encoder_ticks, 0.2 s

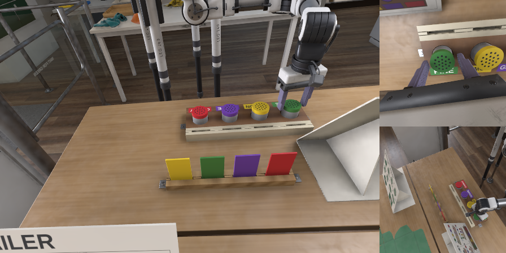R joints -63 92 87 104 87 92 153, 726 98 68, -1 0 -100, -24 -97 0, 64. Torso joints 632. Base. Camera 1087 -356 478, -70 22 -68, 38 92 -9
1327,3097,3043,3233,3039,3100,3789,64,632,0,0,2048

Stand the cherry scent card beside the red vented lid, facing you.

1338,3113,3025,3221,3020,3114,3788,64,632,0,0,2048
